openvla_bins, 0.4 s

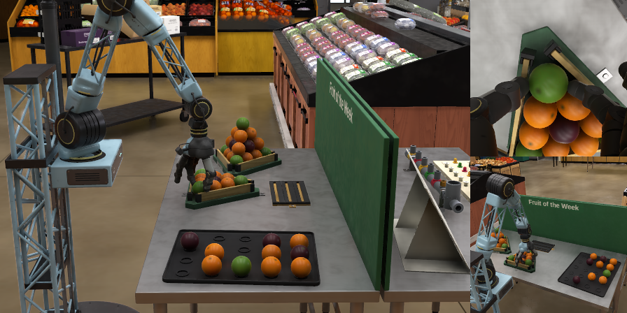R -126 95 2397, 0 96 28, -65 -21 73, 48, tips 0 -37 176, 30 95 176, 0 35 178, -30 94 176. Base. Camera 845, -1 -96 -28

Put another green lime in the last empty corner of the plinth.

129 120 125 128 128 128 87 128 125 128 128 130 127 128 131 128 128 130 127 128 128 128
